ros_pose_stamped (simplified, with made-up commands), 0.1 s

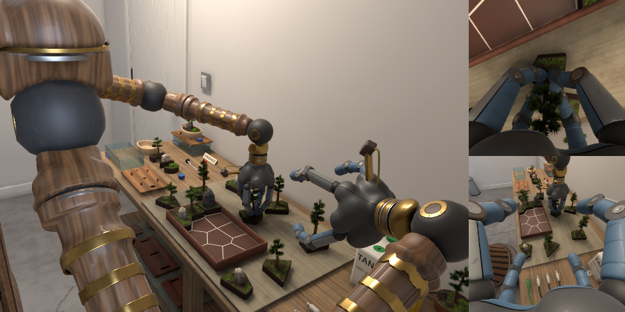R 533 -393 336, 23 91 -34, 62 -41 -67, 132, tips 0 -76 179, 75 0 179, 0 76 179, -75 0 179. L 699 8 55, 0 0 -100, -38 92 0, 8, tips 0 14 179, 14 0 179, 0 -14 179, -13 0 179. Base. Camera -12 -808 690, 56 74 -38, 81 -58 6
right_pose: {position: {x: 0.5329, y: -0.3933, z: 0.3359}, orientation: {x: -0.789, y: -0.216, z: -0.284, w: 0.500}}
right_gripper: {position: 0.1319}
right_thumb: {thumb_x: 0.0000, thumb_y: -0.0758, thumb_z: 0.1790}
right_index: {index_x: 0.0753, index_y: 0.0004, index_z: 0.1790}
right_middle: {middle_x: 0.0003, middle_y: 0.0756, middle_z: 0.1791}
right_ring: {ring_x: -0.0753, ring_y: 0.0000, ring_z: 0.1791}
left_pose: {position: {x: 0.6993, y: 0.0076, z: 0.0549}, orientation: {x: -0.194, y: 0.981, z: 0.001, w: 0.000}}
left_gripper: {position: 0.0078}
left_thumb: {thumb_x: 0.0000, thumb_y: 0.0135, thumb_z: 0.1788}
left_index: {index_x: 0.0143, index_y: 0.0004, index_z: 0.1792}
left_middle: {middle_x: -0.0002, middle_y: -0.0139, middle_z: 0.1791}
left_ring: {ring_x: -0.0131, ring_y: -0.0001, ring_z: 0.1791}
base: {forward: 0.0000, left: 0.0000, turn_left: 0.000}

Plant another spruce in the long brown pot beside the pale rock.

right_pose: {position: {x: 0.5328, y: -0.3932, z: 0.3360}, orientation: {x: -0.789, y: -0.216, z: -0.284, w: 0.500}}
right_gripper: {position: 0.1325}
right_thumb: {thumb_x: 0.0000, thumb_y: -0.0760, thumb_z: 0.1790}
right_index: {index_x: 0.0757, index_y: 0.0004, index_z: 0.1790}
right_middle: {middle_x: 0.0003, middle_y: 0.0764, middle_z: 0.1790}
right_ring: {ring_x: -0.0757, ring_y: 0.0000, ring_z: 0.1791}
left_pose: {position: {x: 0.7002, y: 0.0076, z: 0.0627}, orientation: {x: -0.194, y: 0.981, z: 0.001, w: 0.000}}
left_gripper: {position: 0.0000}
left_thumb: {thumb_x: 0.0000, thumb_y: 0.0080, thumb_z: 0.1755}
left_index: {index_x: 0.0042, index_y: 0.0002, index_z: 0.1734}
left_middle: {middle_x: -0.0001, middle_y: -0.0042, middle_z: 0.1741}
left_ring: {ring_x: -0.0050, ring_y: -0.0003, ring_z: 0.1742}
base: {forward: -0.0002, left: 0.0002, turn_left: 0.000}
